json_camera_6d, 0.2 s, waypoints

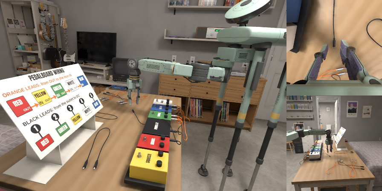R -61 39 1024, -5 94 35, -95 6 -29, 35. Base. Camera 1216, 5 -94 -33
{"arm": {"position": [-0.061, 0.039, 1.024], "rotation": [0.296, 0.347, -0.890, -0.954, 0.060, -0.294], "gripper": 0.035}, "base": [0.000, 0.000, 0.000]}

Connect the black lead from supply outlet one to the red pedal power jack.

{"arm": {"position": [-0.062, 0.045, 1.026], "rotation": [0.297, 0.347, -0.889, -0.953, 0.056, -0.297], "gripper": 0.035}, "base": [0.000, 0.000, 0.000]}
